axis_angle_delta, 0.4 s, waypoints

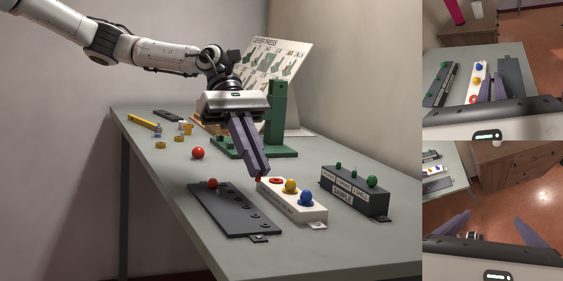R 285 -359 319, 43 -3 -90, -16 -99 -4, 128. L 609 87 69, 35 -69 -63, -89 -45 0, 9. Base. Camera 530 -786 325, -1 97 -24, 100 2 6

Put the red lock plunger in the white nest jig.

right position: 0.0 0.0 0.0
left position: 1.7 2.7 0.3; rotation: 0.00 -0.01 1.00 16.5; gripper: 0.7
base: 0.0 0.0 0.0
